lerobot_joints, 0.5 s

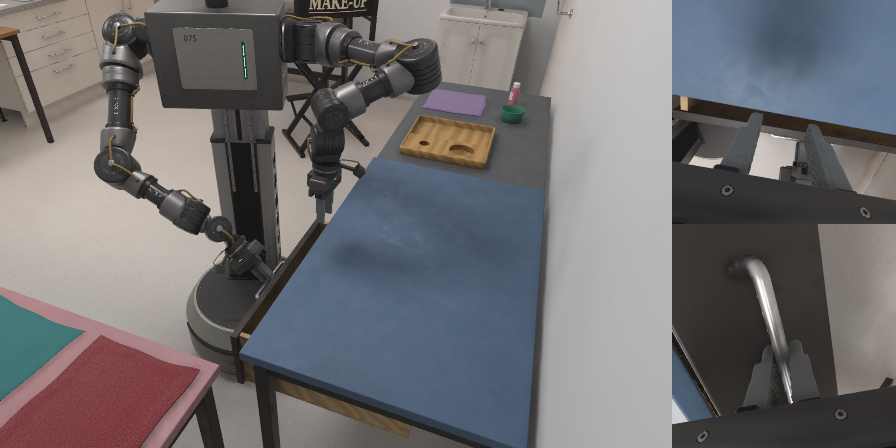R joints 45 3 -96 69 -13 -18 -35, 467 161 729, 26 70 -67, -23 -63 -74, 12. L joints 98 48 -116 125 -68 -10 54, 425 306 937, 7 -2 -100, 93 -35 7, 42. Torso joints 791. Base. Camera 1477 329 1668, -81 1 -59, -1 100 2
{"right_j1.pos": 45.5, "right_j2.pos": 3.0, "right_j3.pos": -95.9, "right_j4.pos": 69.3, "right_j5.pos": -13.5, "right_j6.pos": -17.8, "right_j7.pos": -35.2, "right_grip.pos": 11, "left_j1.pos": 98.1, "left_j2.pos": 48.1, "left_j3.pos": -115.8, "left_j4.pos": 125.4, "left_j5.pos": -68.4, "left_j6.pos": -10.0, "left_j7.pos": 53.8, "left_grip.pos": 38, "t1.pos": 790.8, "forward.pos": 0.0, "left.pos": 0.0, "turn_left.pos": 0.0}

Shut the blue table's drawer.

{"right_j1.pos": 46.1, "right_j2.pos": -8.4, "right_j3.pos": -94.7, "right_j4.pos": 52.4, "right_j5.pos": -14.7, "right_j6.pos": -12.5, "right_j7.pos": -35.6, "right_grip.pos": 0, "left_j1.pos": 98.0, "left_j2.pos": 48.3, "left_j3.pos": -115.8, "left_j4.pos": 125.1, "left_j5.pos": -68.3, "left_j6.pos": -9.9, "left_j7.pos": 53.3, "left_grip.pos": 38, "t1.pos": 790.7, "forward.pos": 0.0, "left.pos": 0.0, "turn_left.pos": 0.0}
